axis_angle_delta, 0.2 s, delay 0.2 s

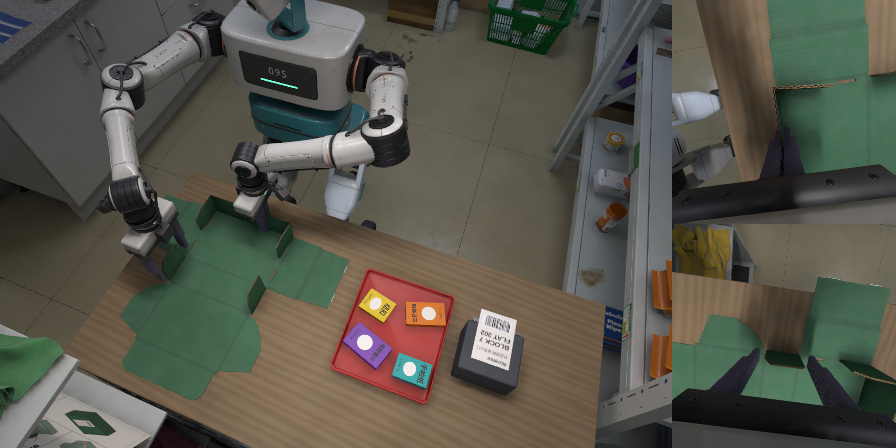R 594 -104 49, 0 0 -100, -100 2 0, 87. L 408 52 15, 0 1 -100, 100 -2 0, 2. Base. Camera 933 464 1004, -50 -20 -84, -36 93 -1

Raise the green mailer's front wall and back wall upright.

right position: 0.4 -0.1 -0.4; rotation: -0.30 0.86 0.41 0.2
left position: 0.3 -0.1 -1.4; rotation: 0.01 0.23 0.97 0.4; gripper: 0.0
base: 0.0 0.0 0.0
